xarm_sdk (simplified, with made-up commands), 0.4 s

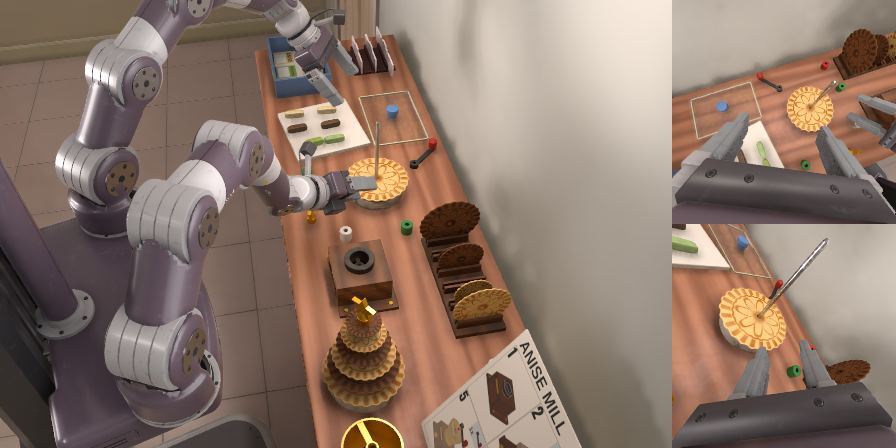R 537 164 102, 87 19 -46, 49 -48 73, 43. L 590 358 226, 46 -36 -81, -69 -72 -8, 94. Base. Camera 96 -701 1035, 27 63 -73, 90 -43 -3
right.set_servo_cartesian([537.3, 164.0, 102.3, 122.4, -30.8, 84.1])
right.set_gripper_position(388)
left.set_servo_cartesian([590.4, 357.6, 225.6, -174.3, -35.4, -47.4])
left.set_gripper_position(850)
base.move(0.0, 0.0, 0.0)

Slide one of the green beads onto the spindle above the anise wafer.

right.set_servo_cartesian([551.8, 148.2, 98.4, 127.9, -41.0, 67.2])
